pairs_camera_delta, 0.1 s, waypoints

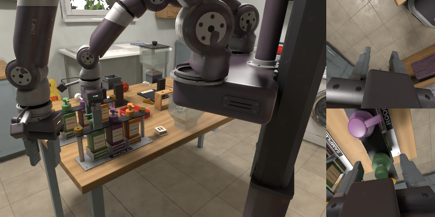R -241 42 809, -4 92 40, 52 36 -78, 75. L -290 127 574, -4 91 40, 100 6 -4, 41. Base. Camera 521, 3 -92 -40

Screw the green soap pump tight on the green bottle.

R: position x=+1 y=-2 z=-1 rotation rx=+0.4 ry=-11.1 rz=-5.0 | L: position x=+0 y=+0 z=+0 rotation rx=+0.0 ry=+0.5 rz=+0.3 | base forward=+0 left=+0 turn_left=+0.0
